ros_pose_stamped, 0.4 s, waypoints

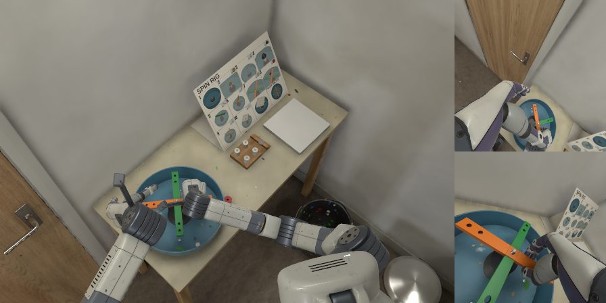R 609 -139 118, 5 2 -100, 76 -65 2, 18, tips 15 30 124, 24 63 126, 6 63 125, -10 43 56, -22 41 51. L 577 52 492, 38 -68 -63, -56 -71 42, 96, tips 15 12 123, 21 -106 124, 4 -106 125, -13 -107 122, -28 -104 102. Camera 88 241 1470, 35 -39 -85, -74 -67 0
right_pose: {position: {x: 0.6088, y: -0.1385, z: 0.1181}, orientation: {x: -0.907, y: -0.421, z: -0.029, w: 0.000}}
right_gripper: {position: 0.0184}
right_thumb: {thumb_x: 0.0154, thumb_y: 0.0297, thumb_z: 0.1242}
right_index: {index_x: 0.0240, index_y: 0.0630, index_z: 0.1256}
right_middle: {middle_x: 0.0065, middle_y: 0.0632, middle_z: 0.1253}
right_ring: {ring_x: -0.0105, ring_y: 0.0426, ring_z: 0.0559}
right_little: {little_x: -0.0219, little_y: 0.0415, little_z: 0.0510}
left_pose: {position: {x: 0.5771, y: 0.0519, z: 0.4924}, orientation: {x: 0.877, y: -0.214, z: 0.294, w: 0.313}}
left_gripper: {position: 0.0960}
left_thumb: {thumb_x: 0.0150, thumb_y: 0.0120, thumb_z: 0.1231}
left_index: {index_x: 0.0211, index_y: -0.1056, index_z: 0.1242}
left_middle: {middle_x: 0.0040, middle_y: -0.1062, middle_z: 0.1253}
left_ring: {ring_x: -0.0126, ring_y: -0.1069, ring_z: 0.1215}
left_little: {little_x: -0.0282, little_y: -0.1044, little_z: 0.1022}

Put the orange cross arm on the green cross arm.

right_pose: {position: {x: 0.6100, y: -0.1380, z: 0.1154}, orientation: {x: -0.905, y: -0.425, z: -0.032, w: 0.007}}
right_gripper: {position: 0.0034}
right_thumb: {thumb_x: 0.0179, thumb_y: 0.0529, thumb_z: 0.1153}
right_index: {index_x: 0.0219, index_y: 0.0501, index_z: 0.1214}
right_middle: {middle_x: 0.0059, middle_y: 0.0516, middle_z: 0.1202}
right_ring: {ring_x: -0.0107, ring_y: 0.0428, ring_z: 0.0555}
right_little: {little_x: -0.0211, little_y: 0.0405, little_z: 0.0520}
left_pose: {position: {x: 0.5769, y: 0.0518, z: 0.4925}, orientation: {x: 0.878, y: -0.214, z: 0.294, w: 0.313}}
